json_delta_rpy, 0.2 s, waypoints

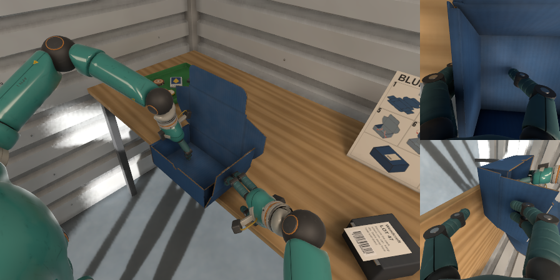R 534 -188 884, 24 80 -55, -1 57 82, 72, tips 0 -45 146, 12 43 146, -12 45 146. L 571 104 823, 26 7 -96, 0 -100 -7, 67, tips 0 42 145, 12 -42 147, -12 -42 147. Base. Camera 198 -435 1424, 52 55 -65, 73 -69 0

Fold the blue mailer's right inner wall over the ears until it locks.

{"right": {"position": {"x": 11.9, "y": 31.6, "z": -2.2}, "rotation": {"roll": -0.2, "pitch": 0.0, "yaw": -0.1}, "grip": 0.52, "thumb": {"thumb_x": 0.0, "thumb_y": 4.0, "thumb_z": 0.0}, "index": {"index_x": 0.0, "index_y": -3.0, "index_z": 0.0}, "middle": {"middle_x": 0.0, "middle_y": -4.0, "middle_z": 0.0}}, "left": {"position": {"x": -1.6, "y": 0.4, "z": -13.0}, "rotation": {"roll": 1.9, "pitch": 0.7, "yaw": 0.0}, "grip": 0.62, "thumb": {"thumb_x": 0.0, "thumb_y": 11.0, "thumb_z": 0.8}, "index": {"index_x": 0.0, "index_y": 0.1, "index_z": -0.1}, "middle": {"middle_x": 0.0, "middle_y": 0.6, "middle_z": 0.0}}, "base": {"forward": 0.3, "left": -0.3, "turn_left": 0.0}}
